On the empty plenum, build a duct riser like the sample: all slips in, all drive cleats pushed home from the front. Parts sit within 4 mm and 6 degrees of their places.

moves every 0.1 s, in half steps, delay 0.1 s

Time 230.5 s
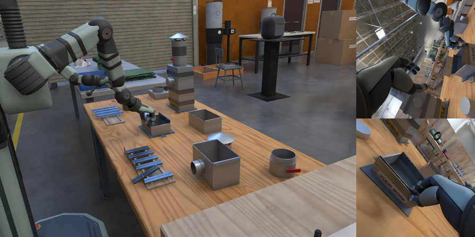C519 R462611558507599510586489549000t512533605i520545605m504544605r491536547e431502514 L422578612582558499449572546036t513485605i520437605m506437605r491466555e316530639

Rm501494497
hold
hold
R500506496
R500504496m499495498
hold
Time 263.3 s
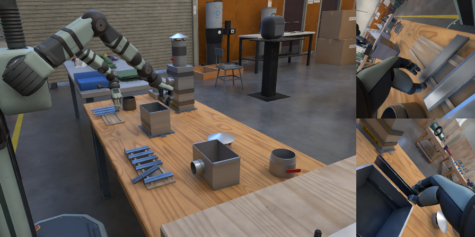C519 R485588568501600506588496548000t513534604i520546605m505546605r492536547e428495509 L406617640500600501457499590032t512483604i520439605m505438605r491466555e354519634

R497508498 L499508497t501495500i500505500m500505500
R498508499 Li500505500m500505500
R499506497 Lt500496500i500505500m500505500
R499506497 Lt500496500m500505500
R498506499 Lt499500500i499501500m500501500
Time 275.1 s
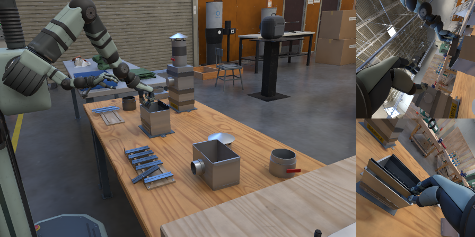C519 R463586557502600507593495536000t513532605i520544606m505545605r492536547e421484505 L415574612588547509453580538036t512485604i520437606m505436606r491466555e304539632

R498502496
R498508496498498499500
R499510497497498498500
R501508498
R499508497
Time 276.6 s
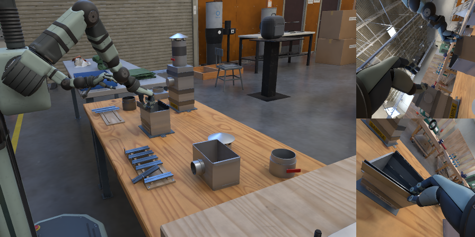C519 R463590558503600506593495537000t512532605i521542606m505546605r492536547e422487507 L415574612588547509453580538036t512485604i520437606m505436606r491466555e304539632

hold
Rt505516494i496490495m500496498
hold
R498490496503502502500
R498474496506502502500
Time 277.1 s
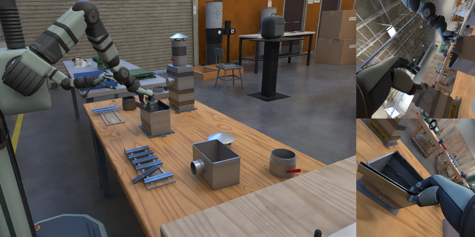C519 R463590557503600506593495537000t513532605i522541605m506546605r492536547e422487507 L415574612588547509453580538036t512485604i520437606m505436606r491466555e304539632

R499468494510504504500
R497480493515508507500
R498492496516508508500
R499498497515506507500
R498500496510504504500
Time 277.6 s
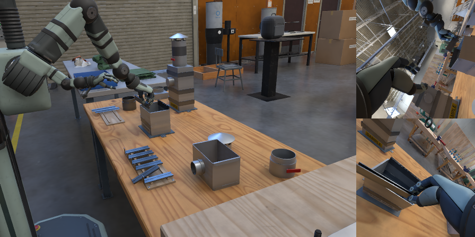C519 R462585557498598518595496532000t513532605i523541605m506546605r492536547e424484501 L415574612588547509453580538036t512485604i520437606m505436606r491466555e303539632

R498500496
hold
R499498497502500501500
Rt506516494m499494498
hold
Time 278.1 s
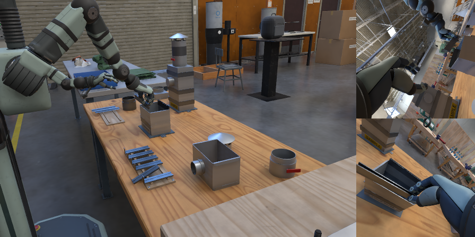C519 R462585557497598521595496530000t513532605i523541605m506546605r492536547e425484500 L415574612588547509453580538036t512485604i520437606m505436606r491466555e303539632

R499500497494504498500
R501502498484512499500
R502502501477518499500
R502502501472518499500
R503502499477514499500e489520536
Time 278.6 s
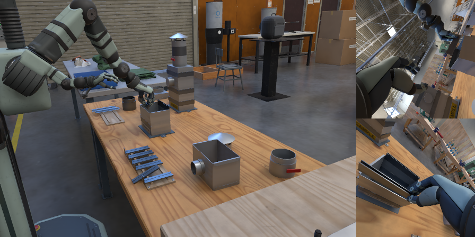C519 R463586557499600508598499521000t513531605i523541605m505546606r492536547e421485506 L415574612588547509453580538036t512485604i520437606m505436606r491466555e303539632

R501504498487508499500
R499508497495502497500e508516510
R499508497
R498508499
R498506499
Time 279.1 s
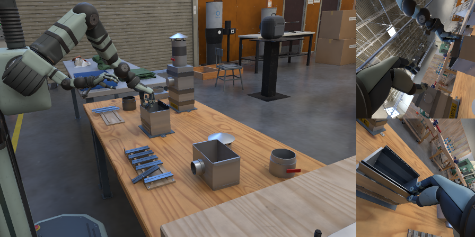C519 R463589557501600498599500516000t513531605i523541605m505546606r492536547e421489511 L415574612588547509453580538036t512485604i520437606m505436606r491466555e304539632

R498506499
R498506499e509510501
R497506498502500501500e515512495
R497508498e519512493
R499508497503500502500
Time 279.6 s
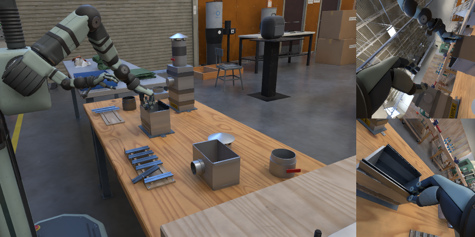C519 R463591557500600499599500516000t513531605i523541605m505546606r492536547e423491511 L415574612588547509453580538036t512485604i520437606m505436606r491466555e303539632

R499510497505500503500
R499512494505500503500
R500508496t506517494m500494496
R500506496504500500500
hold
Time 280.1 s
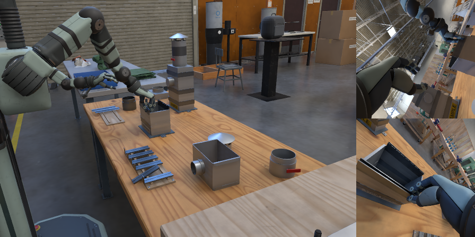C519 R463593557498600502599501517000t513531605i523541605m506546605r492536547e426492509 L415574612588547509453580538036t512485604i520437606m505436606r491466555e304539632

R499498497500500500500
hold
R500500500498500499500
hold
R499500497
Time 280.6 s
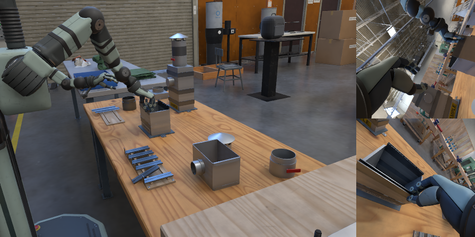C519 R463593557499600503599501517000t514531605i523541605m506546605r492536547e426492509 L415574612588547509453580538036t512485604i520437606m505436606r491466555e304539632

hold
R499498497
R499486497
R499470497498500499500
R499466497496500500500
R498472496493500500500
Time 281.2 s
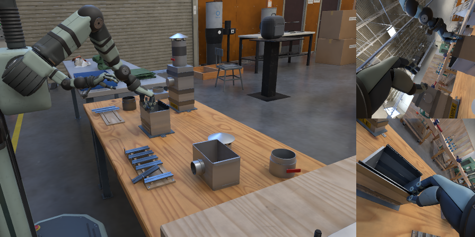C519 R463590557499600502599501517000t514531605i523541605m506546605r492536547e425490508 L415574612588547509453580538036t512485604i520437606m505436606r491466555e304539632

R499484497
R499494497
hold
R499498497500500500500
hold
R499502497502496501500
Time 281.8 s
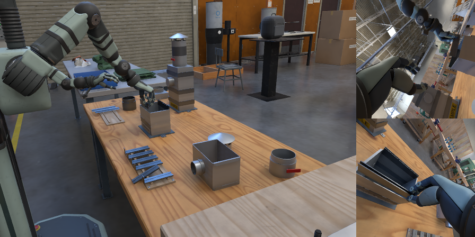C519 R463586557499600498599502517000t514531605i523541605m506546605r492536547e423488508 L415574612588547509453580538036t512485604i520437606m505436606r491466555e304539632

R500504496504492505500
R502506494502494504500
R500508496498498499500
R497508498497500498500
R498506499
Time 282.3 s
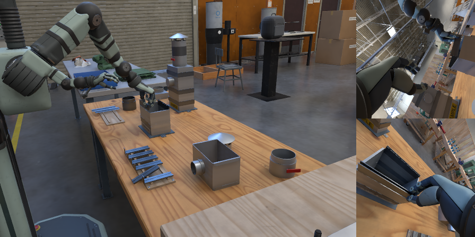C519 R463588556497600499598503521000t514531605i523541605m506546605r492536547e425489507 L415574612588547509453580538036t512485604i520437606m505436606r491466555e304539632

R498508499
R499508497
R498506499
R497504501
R498506499502498501500
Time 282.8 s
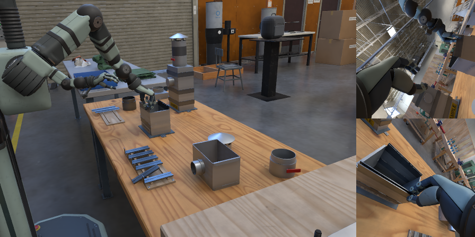C519 R463590557498600498598503520000t514531605i523541605m506546605r492536547e425491509 L415574612588547509453580538036t512485604i520437606m505436606r491466555e304539632

R499508497
R500510496503500502500
R500510496506500502500
R499508494506500502500
R499506494503500502500
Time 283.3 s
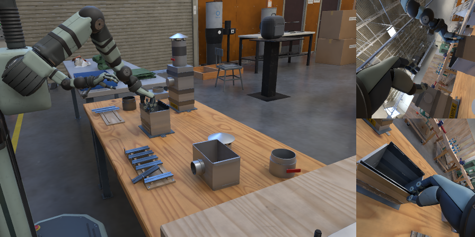C519 R463593557496600500598503521000t514531605i523541605m506546605r492536547e427492508 L415574612588547509453580538036t512485604i520437606m505436606r491466555e304539632

R499504497503500502500
R499504497
hold
R499498497
hold
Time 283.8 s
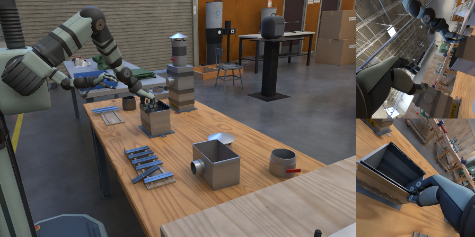C519 R463594557495600503598504521000t514531605i523541605m506546605r492536547e428492507 L415574612588547509453580538036t512485604i520437606m505436606r491466555e304539632

hold
hold
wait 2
R498498499498500499500t504511497i496494498m499497499
Rt501502500i499499500m500499500
R499498497t500499500i500501500m500501500
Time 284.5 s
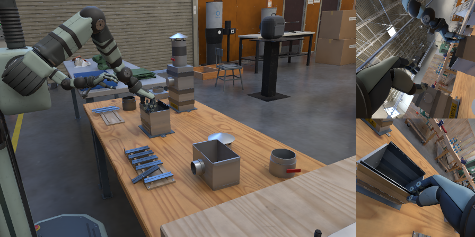C519 R463593557495600502598504521000t514531605i523541605m506546605r492536547e427492507 L415574612588547509453580538036t512485604i520437606m505436606r491466555e304539632

Ri501502500
Rt500499499i502503500m500501499
R499496497i500501500m500501500
R499478497t501496499i501503499m500504499
R499460494t500494499i499509499m500508500r500499504
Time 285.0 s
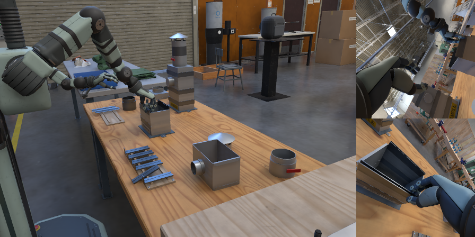C519 R463593557496600502598504521005t514529605i524544605m506548605r492536547e427492507 L415574612588547509453580538036t512485604i520437606m505436606r491466555e304539632

R503448476t499495500i499510500m500507500r500498505
R510444452t499498500i498507501m499504501r500498506
R518454424500498500500i498503501m499500501r500499505
R522470402498496499500i498501500r500500504
R529480395498496499500i498500500
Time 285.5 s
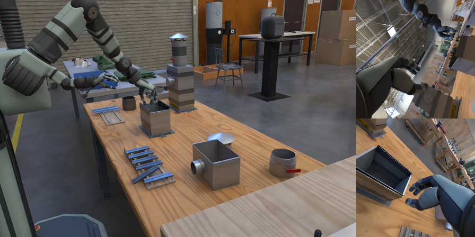C519 R466581547496600502597504522017t513524605i522554605m505555605r492533553e426482495 L415574612588547509453580538036t512485604i520437606m505436606r491466555e304539632

R532484397500496500500
R539490402500494500500
R547498404498494499500
R557506408499496497500
R565512413501496498500e523528422
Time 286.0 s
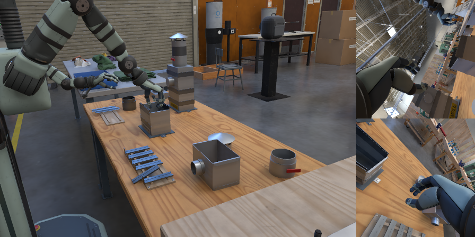C519 R476578520497600501596503527017t513524605i520554605m505554605r492534555e429478470 L415574612588547509453580538036t512485604i520437606m505436606r491466555e304539632

R569516418500496500500e524534430
R571518419498496499500
R570518421499496497500
R568518423499496497500
R570518424498496499500
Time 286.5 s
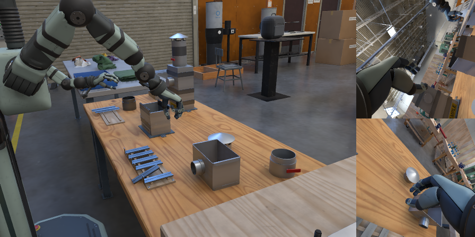C519 R496582497498600500595501530017t513524605i520554605m505554605r492534555e435487452 L415574612588547509453580538036t512485604i520437606m505436606r491466555e304539632

R571520422500496500500
R571520422501496498500
R568518423499496497500
R567518424499496497500
R564516429499496497500
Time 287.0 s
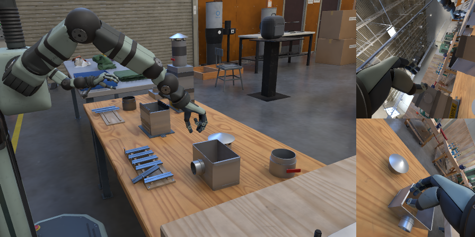C519 R514587478499600500594501534017t513524605i520554605m505554605r492534555e440498445 L415574612588547509453580538036t512485604i520437606m505436606r491466555e304539632

R550512444499496497500
R536508459
R520504477
R507500493
R501498498
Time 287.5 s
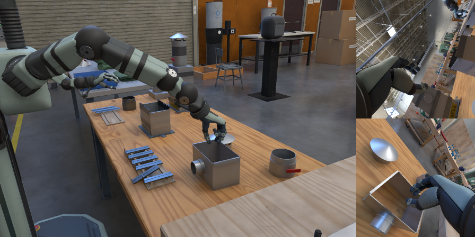C519 R529592462500600499593500537017t513524605i520554605m505554605r492534555e444508444 L415574612588547509453580538036t512485604i520437606m505436606r491466555e304539632

hold
hold
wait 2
R497498501
R496498502
hold
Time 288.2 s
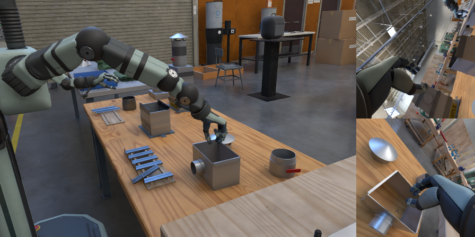C519 R529592462501600499593500536017t513524605i520554605m505554605r492534555e445508444 L415574612588547509453580538036t512485604i520437606m505436606r491466555e304539632

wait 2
Rt499499500i500503500
Rt499486502i501518501m500510501r500500505
Rt497465498i500538495m500529499r498507525
Rt499454490i499545489m499547491r497540541
Rt500458485i498538486m498543488r496569531
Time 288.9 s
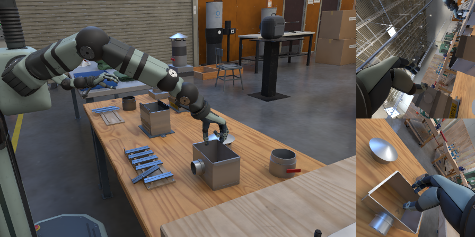C519 R529592462501600499593500536057t511505606i521578605m505571606r492535569e445508444 L415574612588547509453580538036t512485604i520437606m505436606r491466555e304539632

Rt501473486i497522489m498531486r497567512
Rt502487491i498512492r501541495
Rm500507495r502515494
Rt501498497r502509494
R498506499502498501500t500503502i500494505m500495504r501499502
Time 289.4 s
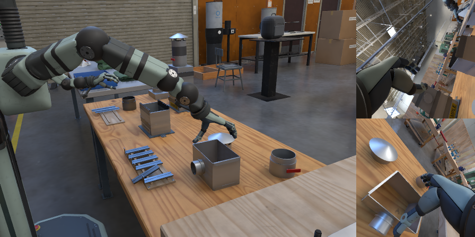C519 R529592462501600499593500536081t513470591i518609591m503610592r488605592e445508444 L415574612588547509453580538036t512485604i520437606m505436606r491466555e304539632

R501518498t499504503i500494504m500495504
R501532498i500494505m500495504r500495504
R499542497t500504503i500497502m500497503
R499540497502498501500m500498502
R498532499
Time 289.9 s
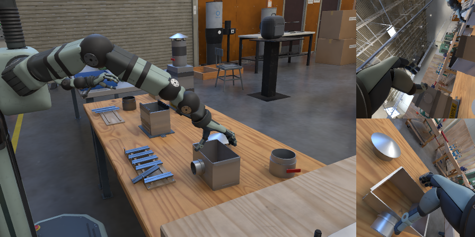C519 R530600462500600500593500537081t513474594i517603595m503605596r489604594e446513445 L415574612588547509453580538036t512485604i520437606m505436606r491466555e304539632

R497518501t500500499i500498501m500498500
Rt500504503i500495503m500497501
Rt500500501i501500500m500499500
R498498499t500503502i500499501m500499501r500496503
Rt500503501i500499500m500499500r500494504
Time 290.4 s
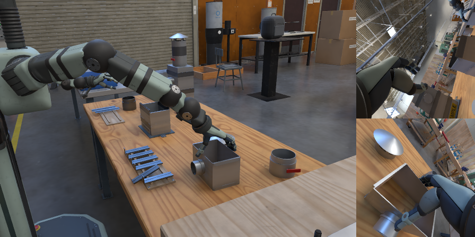C519 R529603462499600501593500538081t513477596i518601597m503602597r489604594e447516445 L415574612588547509453580538036t512485604i520437606m505436606r491466555e304539632

Rt500505502i500497502m500497501r500493504
Rt500506503i500496502m500497502r500495503
Rt500498499i500499501m500499502r500499501
Ri500497502m500497503r500497502
Rm500496503r500496503
Ri500497502m500495503r500495503
